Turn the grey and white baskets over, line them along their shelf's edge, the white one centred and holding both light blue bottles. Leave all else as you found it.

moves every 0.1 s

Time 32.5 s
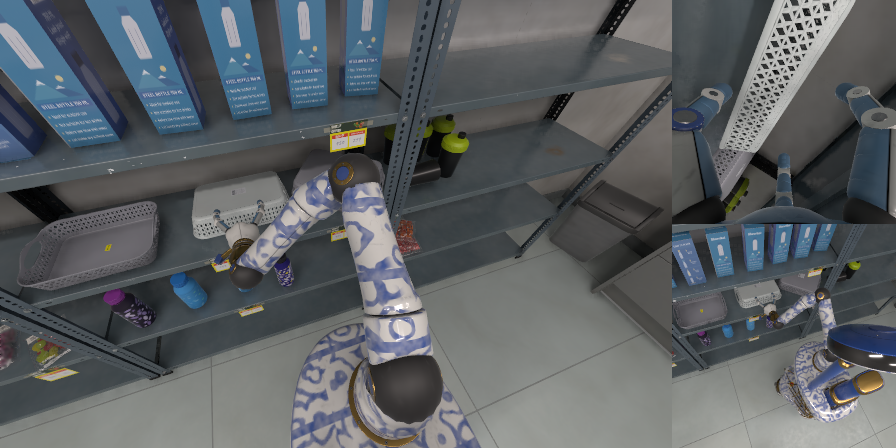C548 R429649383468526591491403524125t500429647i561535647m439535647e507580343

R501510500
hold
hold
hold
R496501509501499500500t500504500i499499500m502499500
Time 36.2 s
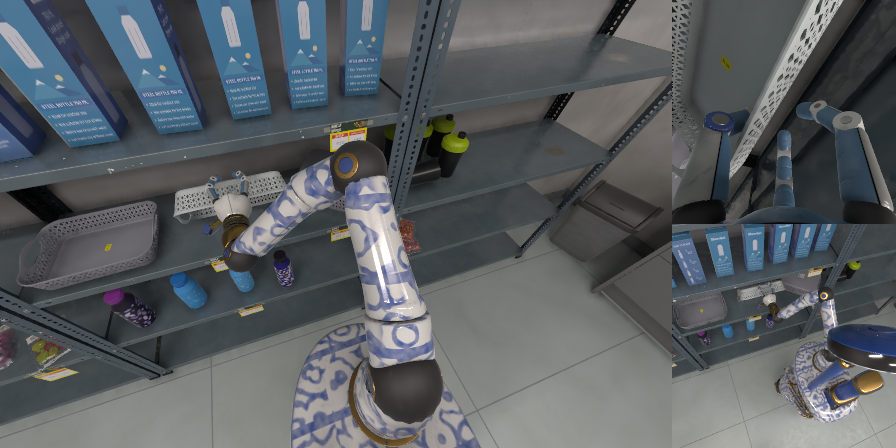C548 R426617390466492594502400493035t500474648i522512646m478513646e509569337

Rt500504499i496498500m504498500
Rt500503499
Ri496498500m504497500
Rt500501499i496498500m504497500
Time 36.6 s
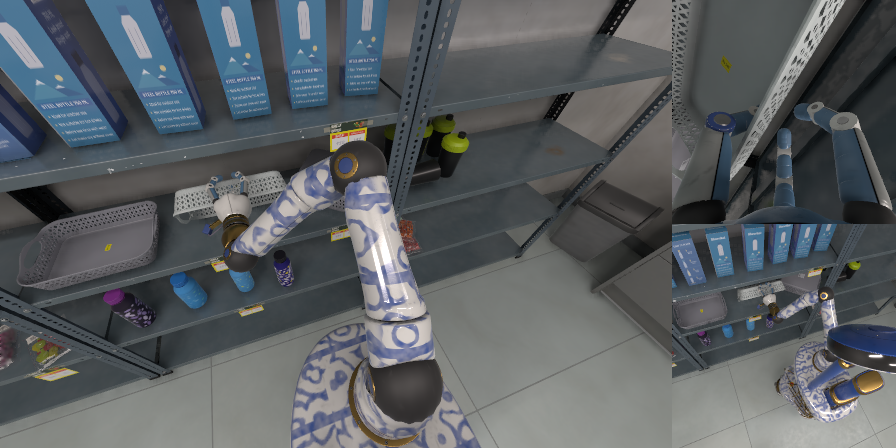C548 R426617390466492594502400493029t500476647i519511647m482511647e509569338

Ri496498500m504497500
Ri496498500m504498500
Ri496498500m504498500
Ri496497500m504498500
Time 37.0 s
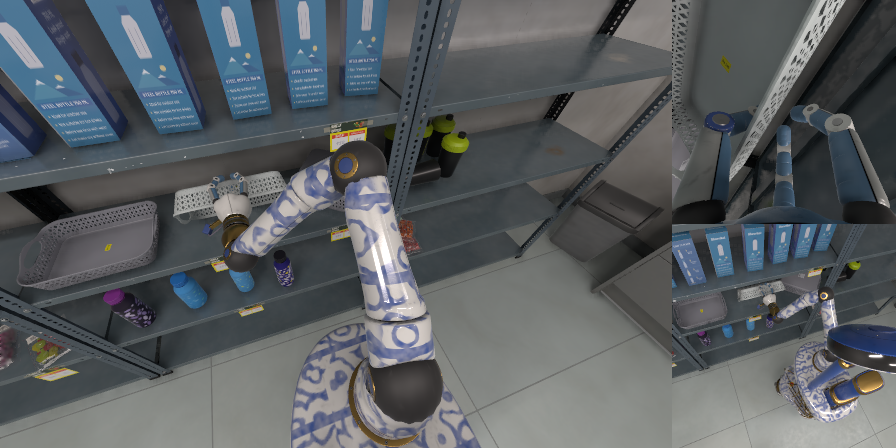C548 R426617390466492594502400493022t500476647i515508647m486508647e509569338

Ri496497500m505497500
Ri495497500m505497500
Ri495498500m505497500
Ri495498500m505497500
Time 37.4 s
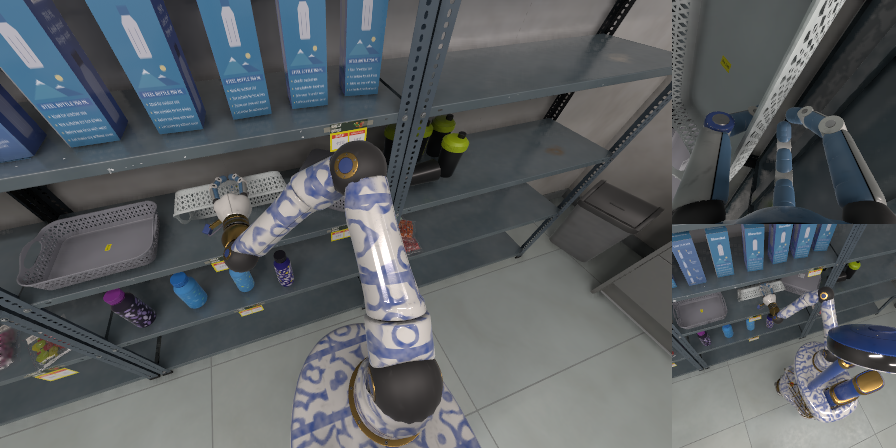C548 R426617390466492594502400493014t500476647i510505647m491505647e509569337

Ri495497500m505497500
Rm502499499
Rt500507498i493496495m507496495
Rt500515494i484491488m516491488
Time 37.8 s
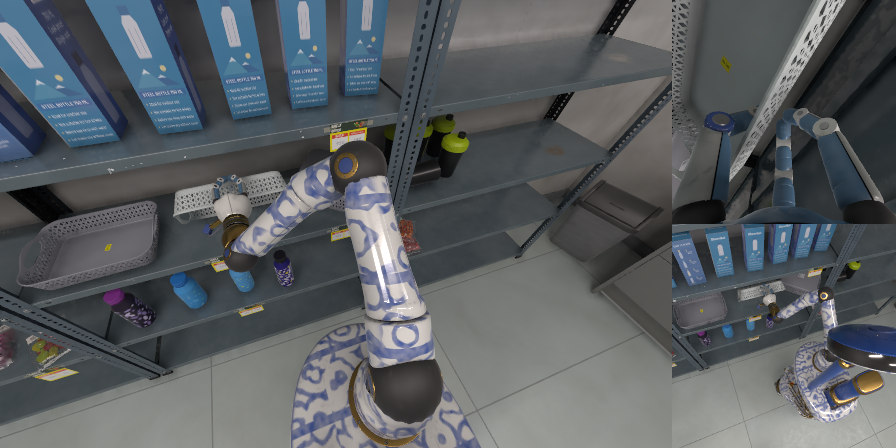C548 R426617390466492594502400493009t500477647i506503647m494502647e509569338

Rt500521490i476487480m525487480
Rt500518490i475489479m525489479
Rt500518491i475489480m526488480
Rm526488480
hold
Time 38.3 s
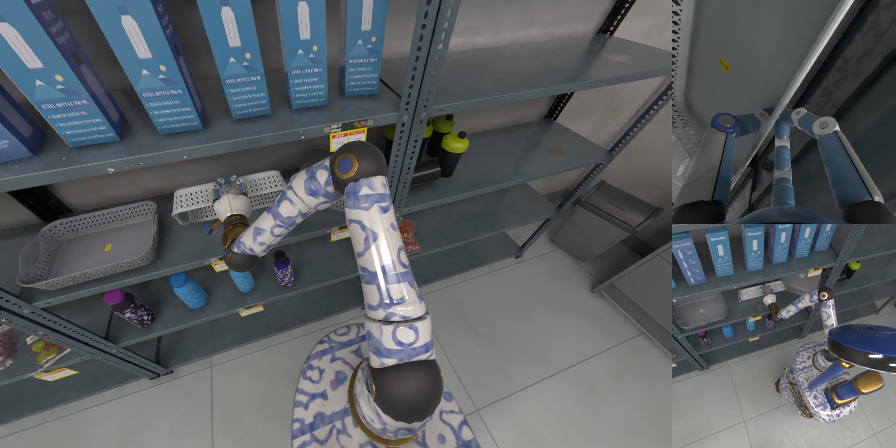C548 R426617390466492594502400492001t500484645i505500645m495500645e509569338

hold
R501497497
R502493493t500517490
R504487487498500500500i474488480m526488479
R506483482
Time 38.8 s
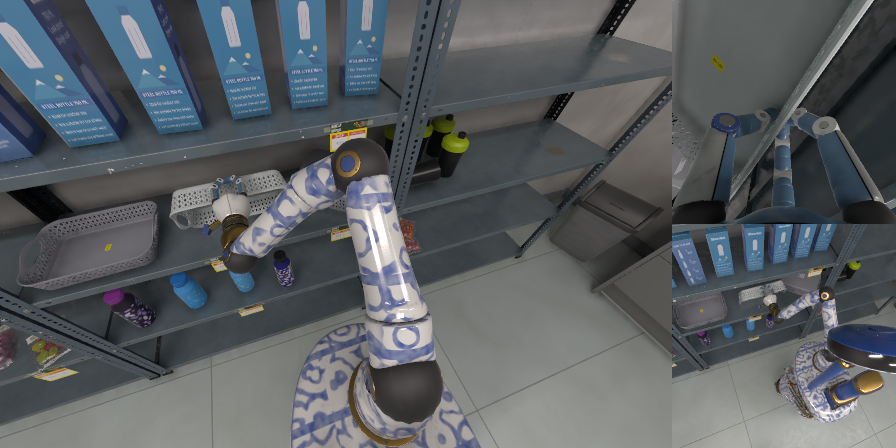C548 R427615387466493594502400493000t500485644i505500645m495500645e510566336

R507481478498501499500
R507481477t500515492
R509484473e505484486
R510489469500501500500e503488489
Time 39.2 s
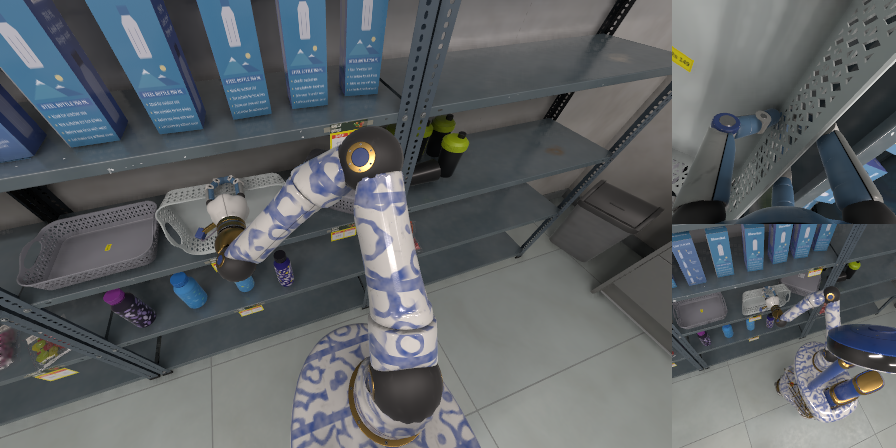C548 R430607377466495594501400495000t500486643i505499645m495499645e513558329

R511493464498501500500e501488487
R512495461495501498500e503485484
R513494462489502496500e512480479
R512494466483502494500e522478475
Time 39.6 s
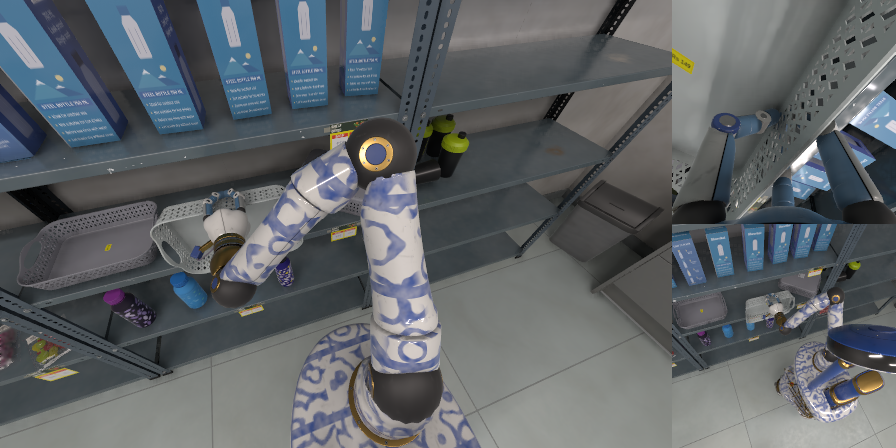C548 R435605361467504594498400504000t500486643i505499645m495499645e515551322

R509495473478501493500e530481478
R506496480475500492500e533489488
R504496486474500492500e530499500
R501497488473501492500e522507509
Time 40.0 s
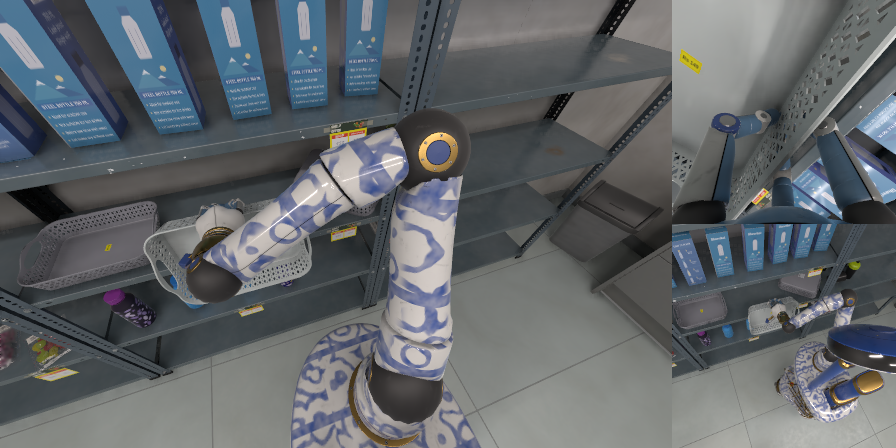C548 R439605351471539587488408537000t500486644i505499645m495499645e528547317

R498498484471503494500e511510513
R496499478469505497500t500516491e501511514
R494500471468508499500e491509513
R493501468468512500500e484508512
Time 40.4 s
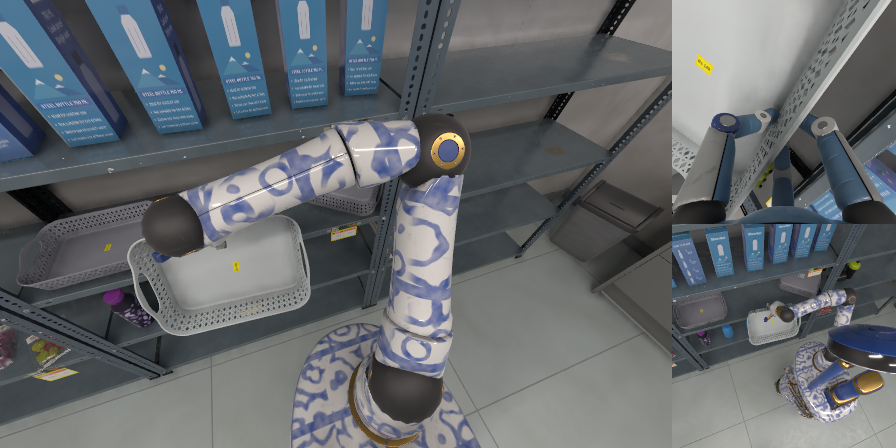C548 R438606342479574564487433573000t500485644i505499645m495499645e529550322

R491501470471516503500
R491502476474521505500
R490501483477527507500
R489501488481531508500m526488479
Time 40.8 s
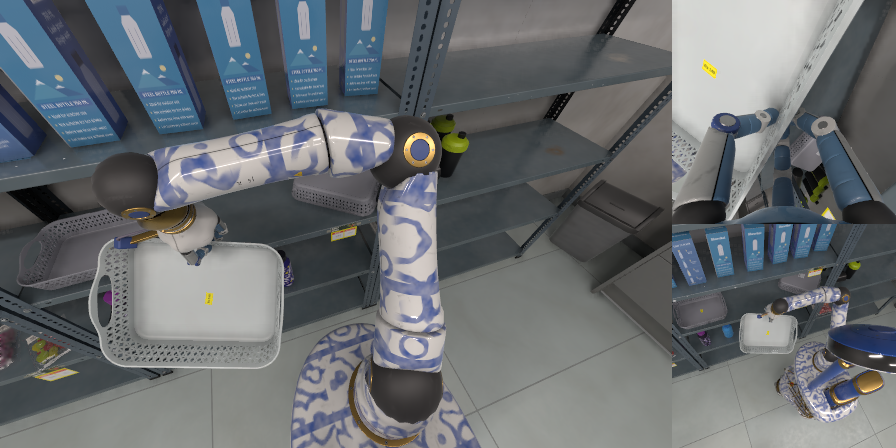C548 R434607330488592537517465592000t500485644i505499645m496500645e521552324

R489501491483534507500
R489501493485535507500
R490501494487536506500
R492501495490536506500
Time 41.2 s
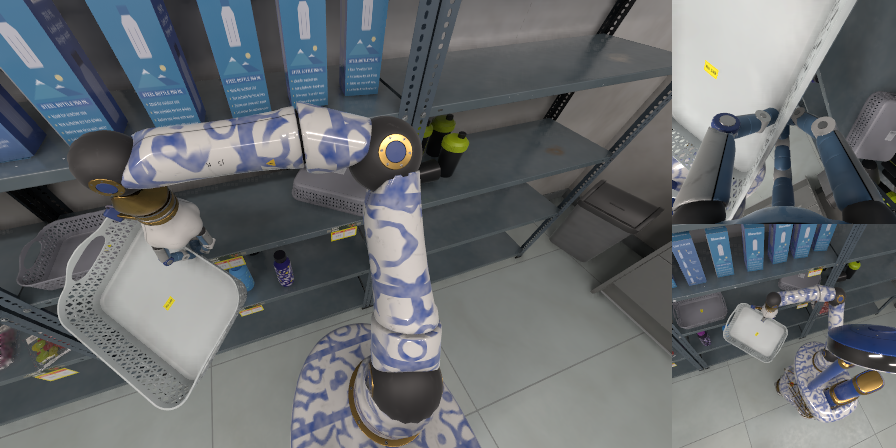C548 R430608327493598521564488576000t500485644i505499645m496500645e515551322

R495502497493537507500
R498503500496537507500
R499503501498538508500
R499504501498538508500e502492488
